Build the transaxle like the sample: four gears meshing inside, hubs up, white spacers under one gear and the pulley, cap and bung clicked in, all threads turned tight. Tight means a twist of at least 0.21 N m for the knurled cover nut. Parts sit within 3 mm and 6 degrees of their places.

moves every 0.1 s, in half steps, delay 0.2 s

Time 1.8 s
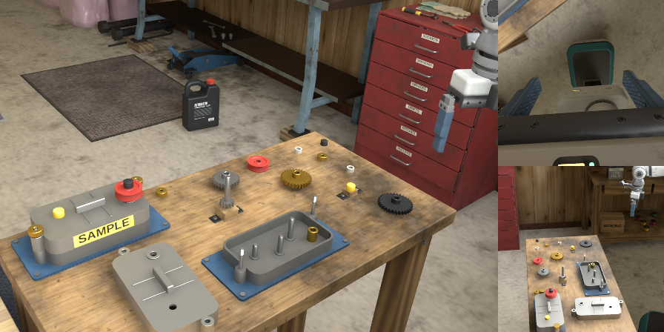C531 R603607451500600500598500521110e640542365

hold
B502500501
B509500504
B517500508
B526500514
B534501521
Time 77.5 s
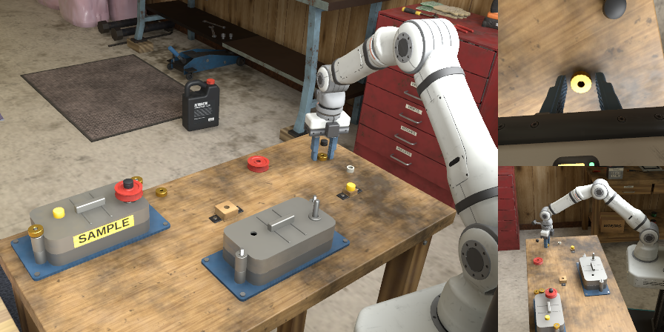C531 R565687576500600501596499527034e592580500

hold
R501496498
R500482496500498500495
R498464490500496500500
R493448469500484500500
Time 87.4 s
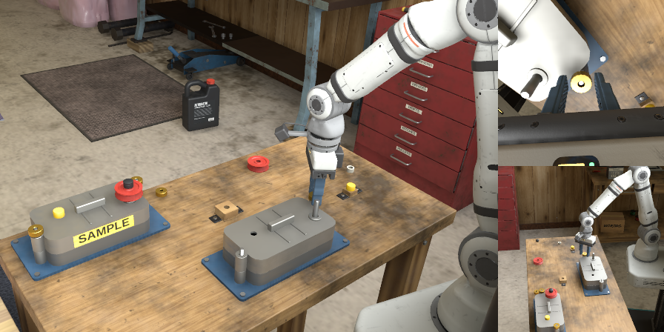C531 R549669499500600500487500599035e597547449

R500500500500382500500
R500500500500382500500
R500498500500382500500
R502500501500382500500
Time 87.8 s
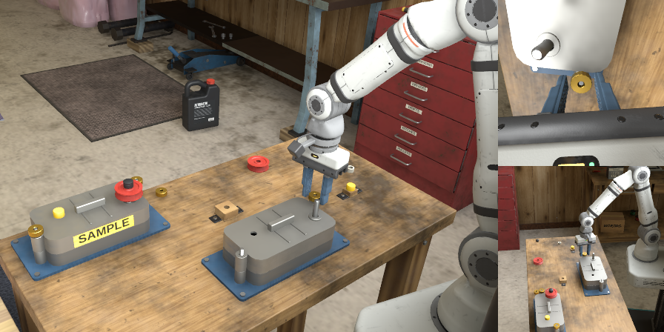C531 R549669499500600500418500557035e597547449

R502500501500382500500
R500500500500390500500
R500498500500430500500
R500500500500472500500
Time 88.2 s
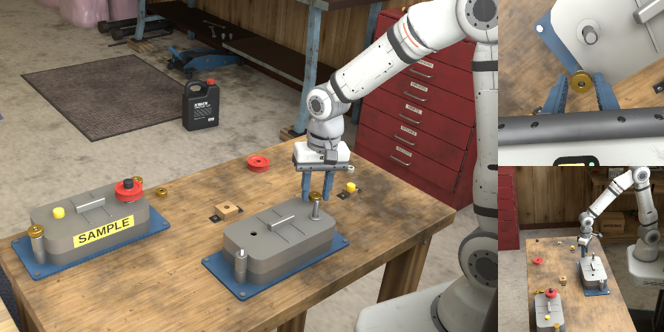C531 R550669499501600500403501477035e597547449

hold
R500500500
R500498500500500500487
hold
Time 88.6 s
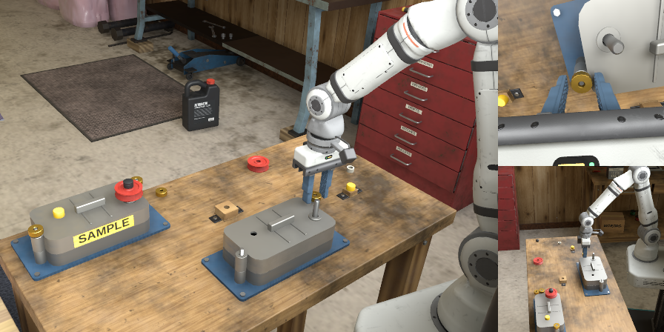C531 R549669499501600500415501448035e597547449

R500500500
hold
hold
hold
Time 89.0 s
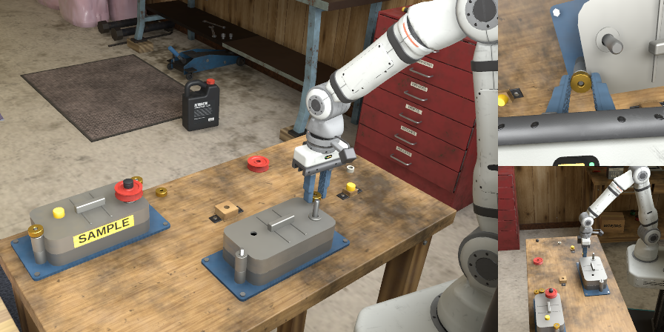C531 R549668499501600500415501448027e597547449

R502500501500508500500
R502500501500548500500
R502500501500590500500
R502500501500612500500
R502500501500618500500
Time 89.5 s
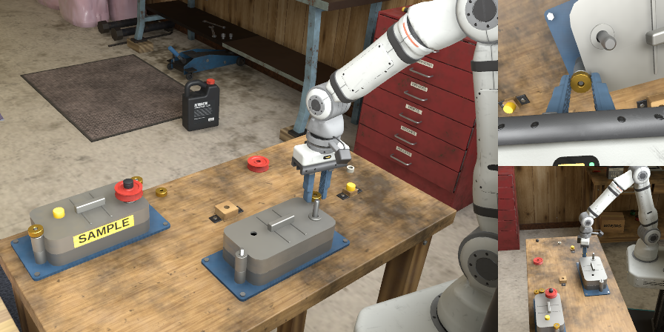C531 R549668499500600500406501467027e597547449

R500500500500620500500
R500500500500620500500
R500500500500618500500
R500500500500618500500
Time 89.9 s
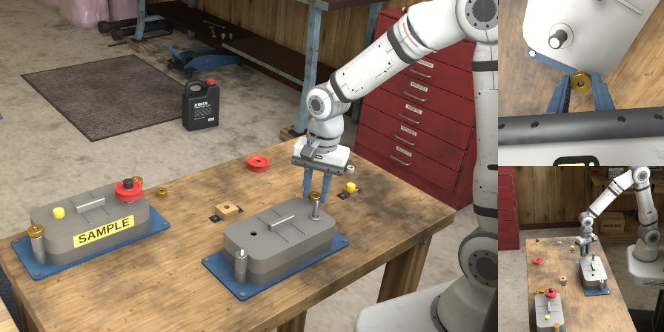C531 R549669499500600500412500547027e597547449

R500500500500618500500
R500500500500618500500
R500500500500618500500
R500500500501618498500
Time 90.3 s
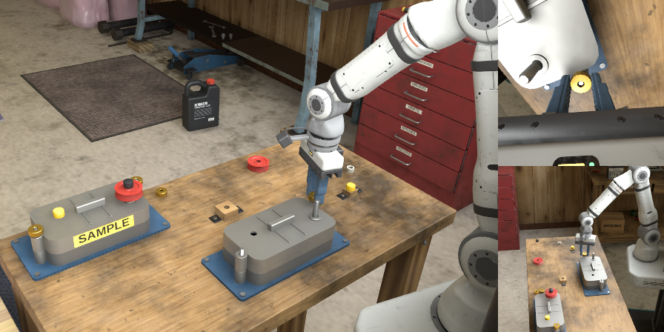C531 R549669499500600500476500597027e597547449

R500500500501618498500
R500500500500618500500
R500500500502618501500
R500500500500618500500
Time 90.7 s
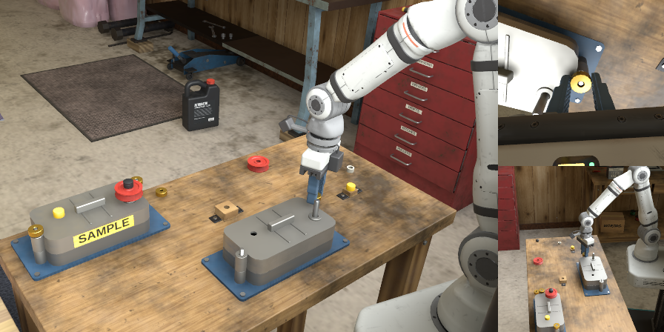C531 R549669499500600500556500583027e597547449

R500500500500618500500
R500500500500618500500
R500500500500616500500
R500500500500618500500
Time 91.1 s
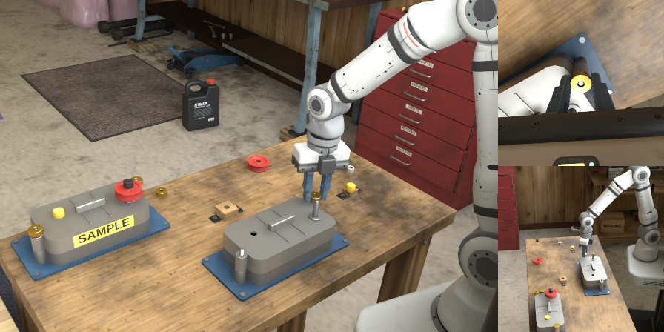C531 R549669499500600500599500514027e597547449

R499500502500618500500
R501500503500618500500
R502500501500618500500
R502500501501618498500
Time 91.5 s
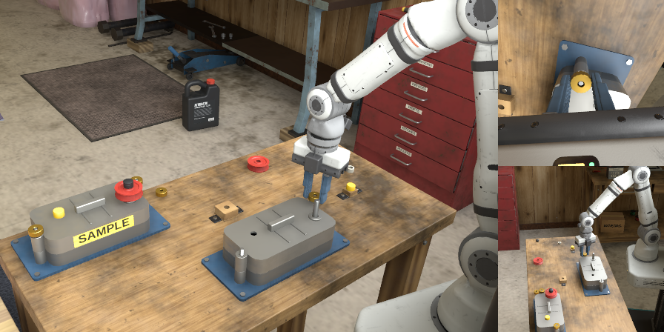C531 R549669499500600500577500436027e597547449

R502500501501618498500
R502500501500618500500
R502500501500618500500
R502500501500610500500
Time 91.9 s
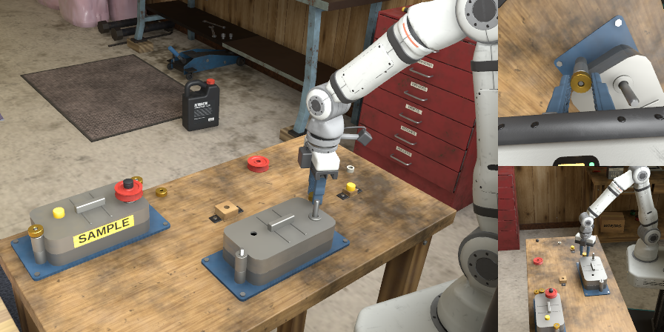C531 R549669499500600500504500400027e597547449

R502500501500572500500
hold
hold
hold
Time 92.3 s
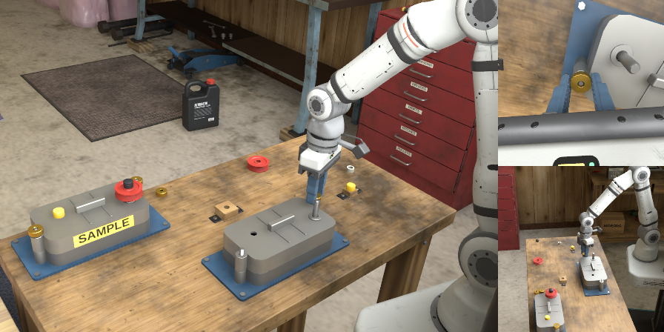C531 R549669499500600500445500417027e597547449

R502500501500500500510
R502500501500500500508
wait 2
R500500500
hold
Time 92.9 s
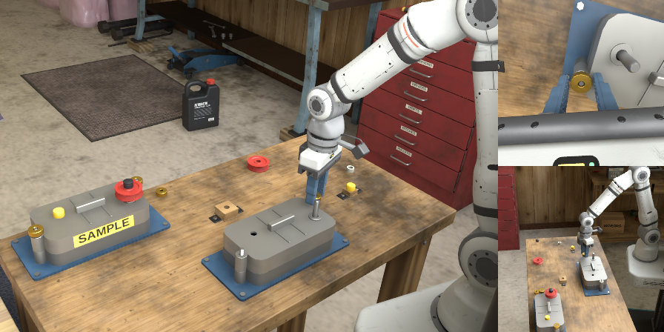C531 R550669499500600500444500417035e597547449

R500500500500474500500
R500500500500430500500
R500500500500396500500
R500500500500384500500
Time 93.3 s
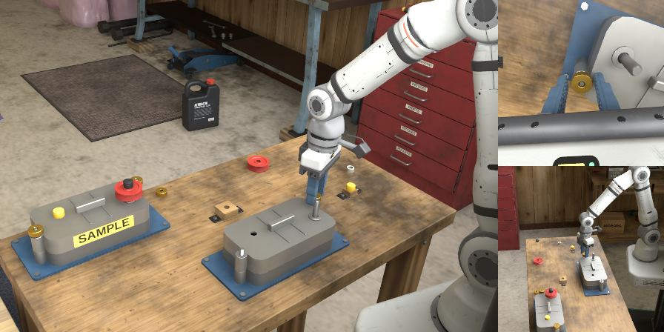C531 R550669499500600500455500411035e597547449

R500500500500382500500
R500500500500382500500
R500500500500382500500
R500500500500382500500
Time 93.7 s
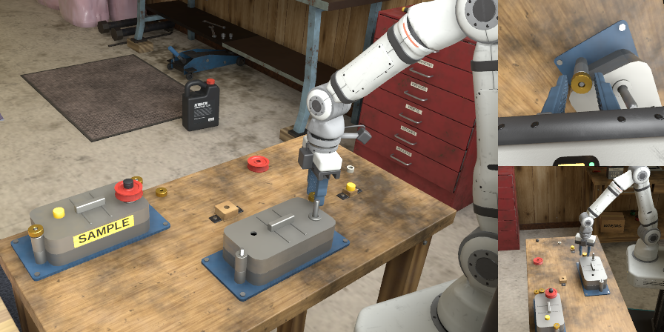C531 R549669499500600500534500406035e597547449

R498498499500382500500
R498498499500382500500
R500500500500384500500
R500500500500384500500
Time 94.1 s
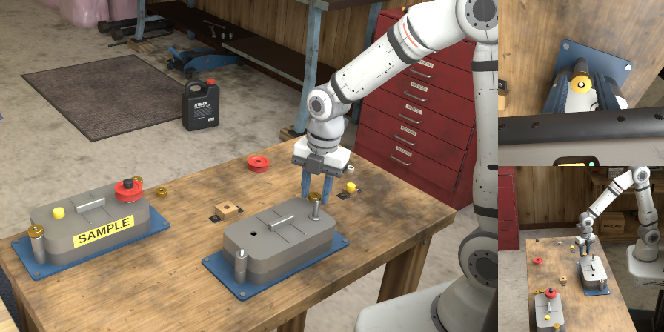C531 R549669499500600500593500462035e597547449

R500500500500382500500
R500500500500382500500
R501500498500382500500
R501500498500382500500
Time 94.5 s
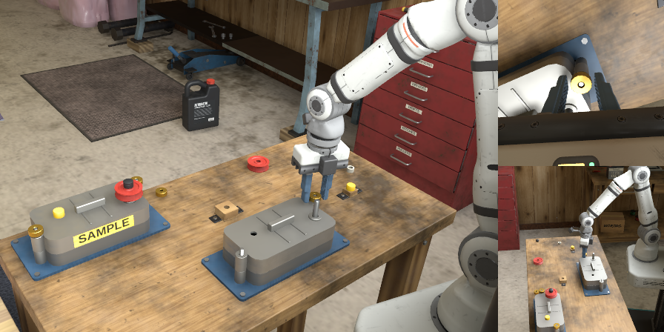C531 R549669499500600500590500543035e597547449

R500498500500382500500
R502500501501382498500
R502500501501382498500
R500500500500382500500
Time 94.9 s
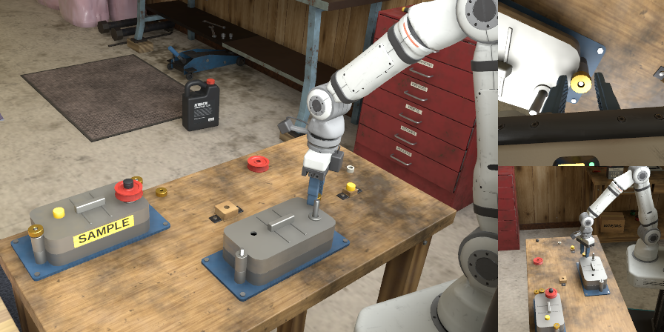C531 R549669499500600500529500596035e597547449

R500498500500384500500
R500500500500384500500
R500500500500382500500
R500500500500382500500
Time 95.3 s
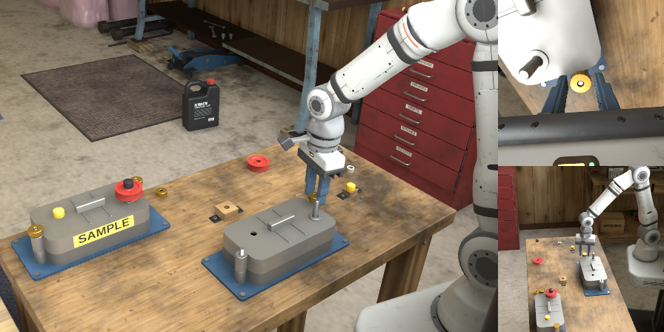C531 R549669499500600500448500586035e597547449

R500500500500382500500
R500500500500382500500
R500500500500382500500
R500498500500382500500
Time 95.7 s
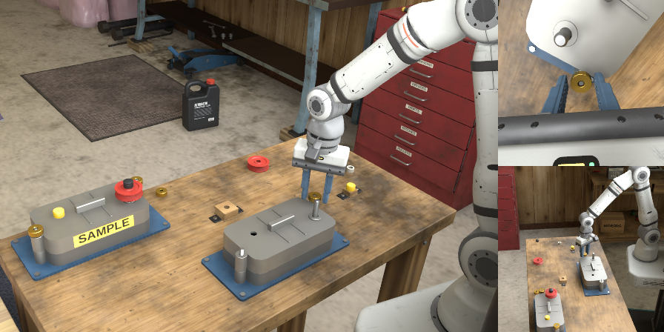C531 R549669499500600500402500519035e597547449

R500498500500408500500
R500500500500452500500
hold
hold
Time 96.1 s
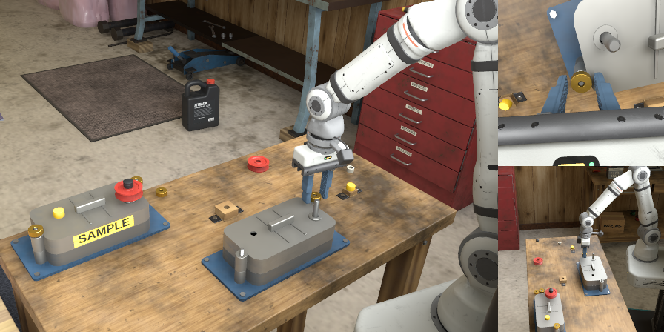C531 R549669499500600500413501450035e597547449

hold
R500498500500500500487
hold
hold
hold
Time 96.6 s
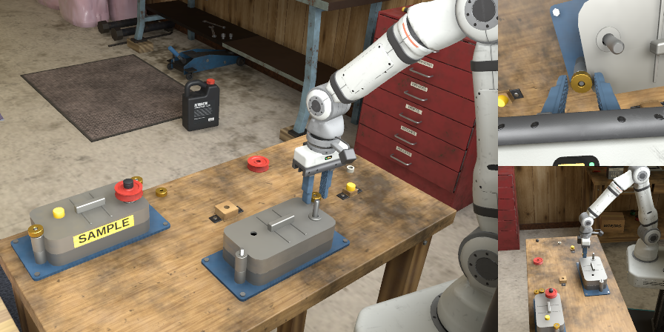C531 R549669499500600500415501448033e597547449

R502500501
hold
R502500501500526500500
R502500501500570500500
R502500501500604500500
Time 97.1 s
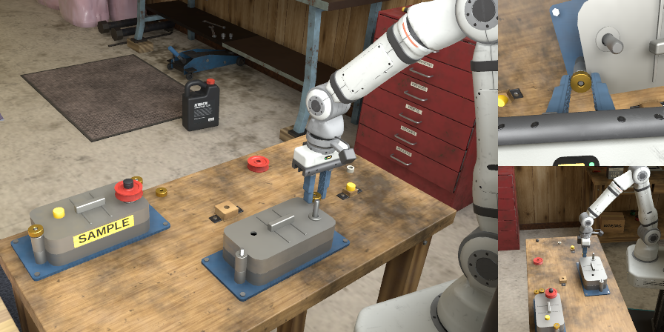C531 R549669499500600500414500449027e597547449

R502500501500616500500
R502500501500618500500
R500500500500620500500
R500500500500620500500
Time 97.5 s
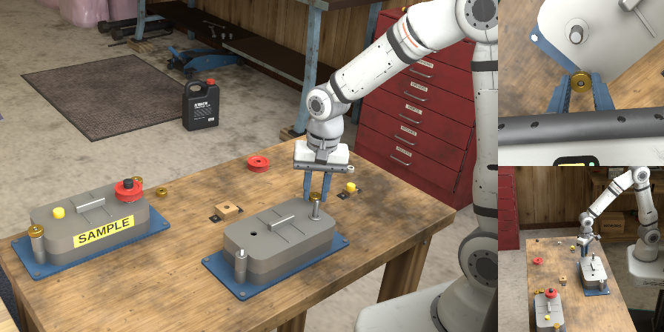C531 R549669499500600500401500517027e597547449

R500500500500618500500
R500500500500618500500
R500500500500618500500
R500500500500618500500
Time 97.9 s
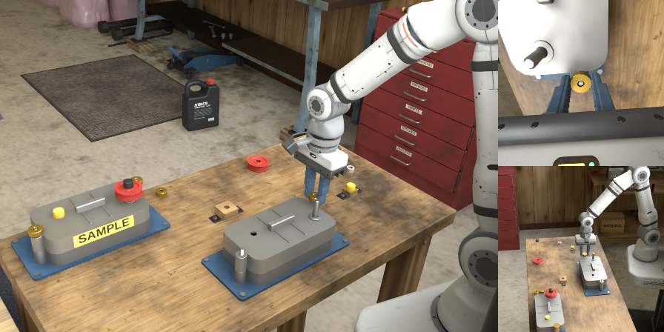C531 R549669499500600500447500585027e597547449

R500500500500618500500
R500500500500618500500
R500500500500618500500
R499500502500618500500
